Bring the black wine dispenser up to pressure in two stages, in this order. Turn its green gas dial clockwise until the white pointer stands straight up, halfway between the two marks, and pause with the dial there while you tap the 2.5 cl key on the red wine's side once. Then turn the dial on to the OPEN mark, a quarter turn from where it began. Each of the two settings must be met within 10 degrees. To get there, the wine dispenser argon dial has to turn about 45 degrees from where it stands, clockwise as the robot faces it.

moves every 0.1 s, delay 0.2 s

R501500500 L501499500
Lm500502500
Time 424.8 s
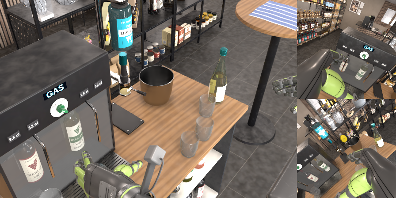C540 R587635411409541491495510599096t515488623i521606624m504606625r487607622l472604602e673678398 L476637358503552585599510491096t515512623i521394624m504394625r487393622l472396602e461667276

Li498500500m500519499r500511501l500502501
Li496500500m500544485r500542494l502524507
Li495500500m502556462r502564467l506554496
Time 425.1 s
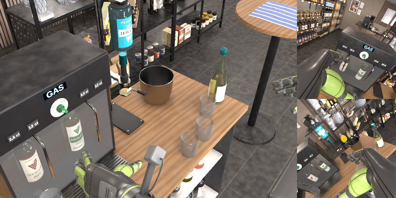C540 R587635411409541491495510599096t515488623i521606624m504606625r487607622l472604602e673678398 L476637358503552585599510491096t515512623i521394624m504398625r487395622l472396602e461667276

Lm502543456r503553448l507562468
Li498500500m502519467r502525453l504539454
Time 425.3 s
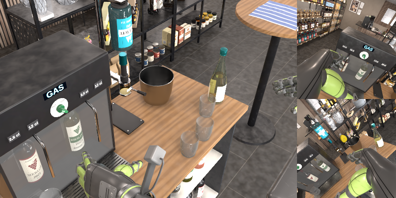C540 R587635411409541491495510599096t515488623i521606624m504606625r487607622l472604602e673678398 L476637358503552585599510491081t515512623i518394624m504437611r488435615l474421609e461667276

Lr501504475l501512464
Lm500501494l501500483
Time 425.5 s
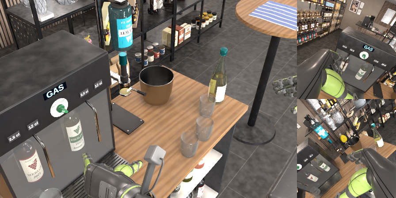C540 R587635411409541491495510599096t515488623i521606624m504606625r487607622l472604602e673678398 L476637358503552585599510491071t515512623i516396624m506456582r490460575l478462578e461667276

Lt500499500i499501500m500500496r500500497l501500495
L498498505499500504500t500489501i499511501l501500496
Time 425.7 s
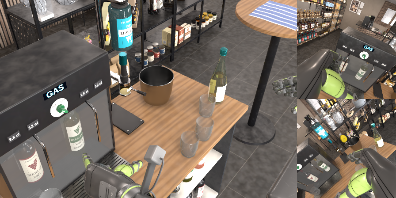C540 R587635411409541491495510599096t515488623i521606624m504606625r487607622l472604602e673678398 L476637358503552585599510491072t515512623i516395624m506456578r490460568l478461563e461667276

L495495512497501511500t500488501l500500498
L492493519495501518500t500485501i500515501
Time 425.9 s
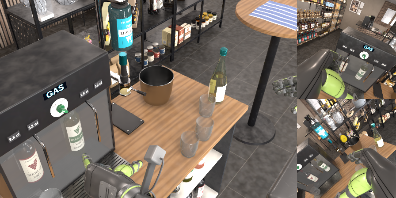C540 R587635411409541491495510599096t515488623i521606624m504606625r487607622l472604602e673678398 L476637358501553585599512491067t515509624i515398625m506456575r490460567l479461561e461667276

L489492525494501523500t500487500i500513500
L488493528493501526500t500487500i500513500
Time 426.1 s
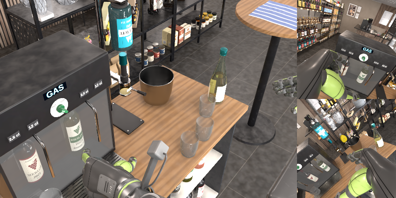C540 R587635411409541491495510599096t515488623i521606624m504606625r487607622l472604602e673678398 L474635362495556583596524489053t515500624i515407625m506456575r490460566l479461560e460664277

L487496528493501527500t500487500i500512500
L487498527493501527500t500488500i500512500
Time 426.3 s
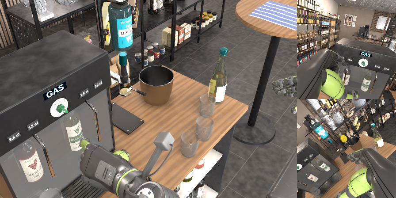C540 R587635411409541491495510599096t515488623i521606624m504606625r487607622l472604602e673678398 L470634368485558580590542486041t515492624i515416625m506456575r490460566l478461560e459662280

R500499500 L488500527493501527500t500490500i500510500
L488503527493501527500t500492500i500505500
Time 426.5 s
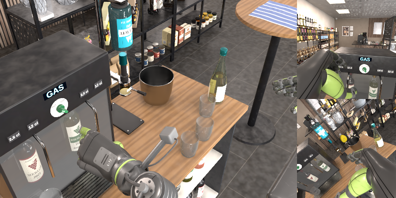C540 R587635411409541491495510599096t515488623i521606624m504606625r487607622l472604602e673678398 L467634374474559576579558482030t515485624i515423625m506456575r490460566l478461560e458661283

R501499500 L487506527493501526500t500498500i500503500
L487508527494501526500t500498500i500502500
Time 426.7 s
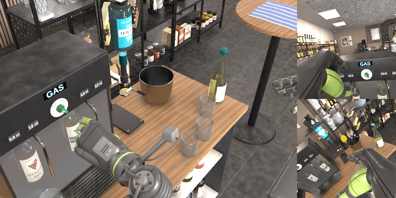C540 R587635411409541491495510599096t515488623i521606624m504606625r487607622l472604602e673678398 L464634380462557573566572478022t515479624i515428625m506456575r490460566l478461560e456661286

L487510527494501527500t500498499i500505499m500500499r500500499
L487513526493501527500t500490498i501512498m500500497r500500497l501500498
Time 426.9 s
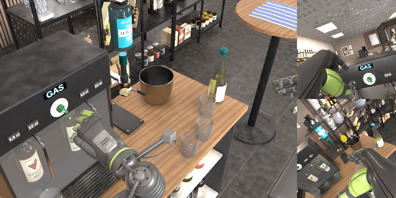C540 R587635411409541491495510599096t515488623i521606624m504606625r487607622l472604602e673678398 L460636386452552570550582473021t515478624i515428625m506456575r490460566l478461560e453662288

L487515526493501527500t500496499i500504499m500500499r500500499l501500500e495508504
L487517526493501527500t501492499i501508499m500500498r500499498l500499498
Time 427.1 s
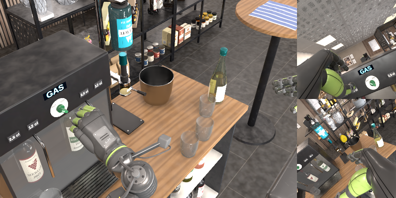C540 R587635412409541491495510599096t515488623i521606624m504606625r487607622l472604602e673678398 L456639392443546568532589467016t515475624i515433625m506456573r490460565l479461559e451665291

L487519526493501527500t500505501i499493501m500500502r500500502l500500501
L487521526493502526500
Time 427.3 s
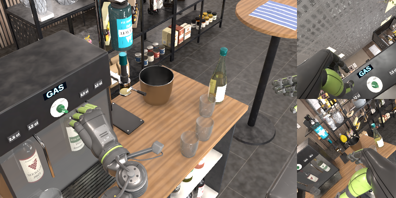C540 R587635412409541491495510599096t515488623i521606624m504606625r487607622l472604602e673678398 L453642398435537566513592462011t515472623i516436624m506456572r490460565l479461559e451666291

L486524526493502526500r500500502
L486527525493501527500
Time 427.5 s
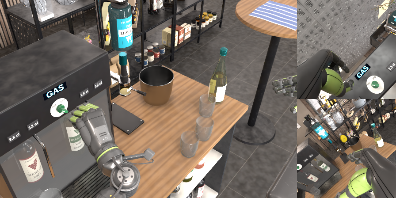C540 R587635412409541491495510599096t515488623i521606624m504606625r487607622l472604602e673678398 L450646403429527565495590457015t515474624i515432625m506457574r490460566l479461559e450667292

L486529525493501527500
L488526522493501523500
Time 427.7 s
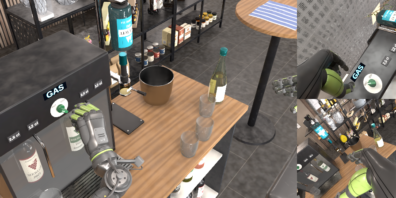C540 R587635412409541491495510599096t515488623i521606624m504606625r487607622l472604602e673678398 L446652409425516565477585452018t515476624i515430625m506456574r490460566l479461559e448669294

L492521517495501518500
L496512509497501511500
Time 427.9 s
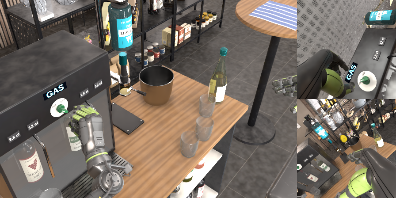C540 R587635412409541491495510599096t515488623i521606624m504606625r487607622l472604602e673678398 L443658414424506564462576448019t515477624i515430625m506456574r490460566l479461559e447670297

L499504503
L501498499500500501500
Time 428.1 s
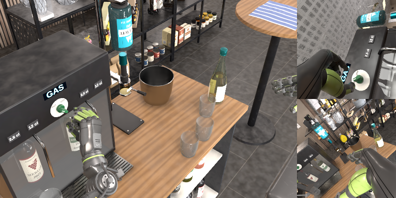C540 R587635412409541491495511599096t515488623i521606624m504606625r487607622l472604602e673678398 L442661417424501565455571446019t515477624i515430625m506456574r490460566l479461559e446671299

hold
hold
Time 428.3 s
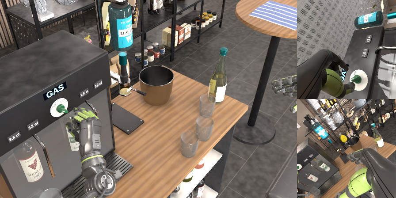C540 R587635412409541491495510599096t515488623i521606624m504606625r487607622l472604602e673678398 L441661417424500565454571446019t515477624i515430625m506456574r490460566l479461559e446671299

hold
hold
